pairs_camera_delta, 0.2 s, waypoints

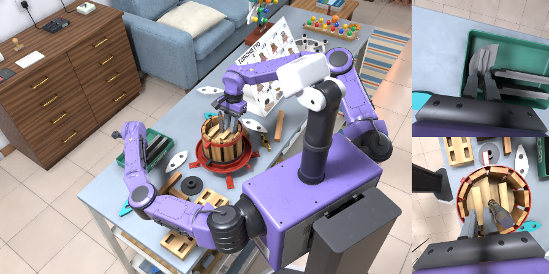R 93 -38 1399, -4 81 59, -80 -38 47, 17. L -288 100 1535, -10 57 82, 57 -64 52, 17. Base. Camera 1206, -10 -68 -73

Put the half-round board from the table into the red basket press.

R: position x=+3 y=+11 z=+12 rotation rx=+0.0 ry=-0.1 rz=+0.1 grip=-17 | L: position x=+0 y=+1 z=+0 rotation rx=+0.0 ry=-0.1 rz=+0.0 grip=-17 | base forward=+0 left=+0 turn_left=+0.0
